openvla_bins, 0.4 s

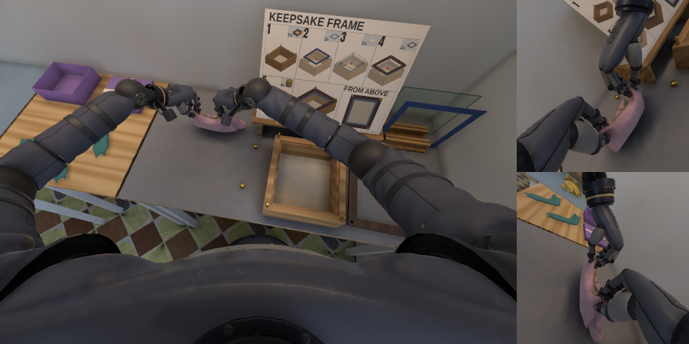R -112 -189 708, -11 32 94, -78 -62 12, 2, tips 16 42 125, 22 59 127, 4 59 126, -13 51 121, -27 52 109. L -222 -206 716, 9 30 95, -62 76 -19, 3, tips 15 -38 124, 21 -57 127, 4 -57 126, -13 -49 122, -27 -50 109. Base. Head 0 66. Camera 1467, 0 -41 -91

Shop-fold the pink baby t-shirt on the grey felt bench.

124 154 140 128 128 128 0 128 128 128 128 128 128 128 128 128 128 128 128 128 128 128 124 154 140 128 128 128 0 128 128 128 128 128 128 128 128 128 128 128 128 128 128 128 128 128 128 128 128
